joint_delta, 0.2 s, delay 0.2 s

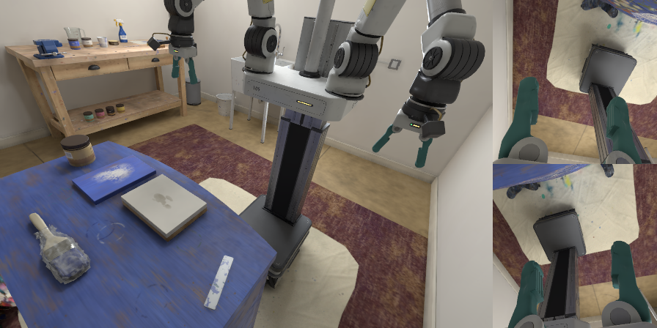R joints 7 8 -4 120 1 52 -11, 393 -240 1150, 0 0 -100, 0 -100 0, 72. L joints 40 14 3 120 -1 46 -37, 337 389 1116, 0 0 -100, 0 -100 0, 72. Torso joints 787. Camera 892 350 1357, -69 -44 -57, -59 80 9

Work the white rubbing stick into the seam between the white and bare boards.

R494492495498500510501500 L501491500500501509499500 T455
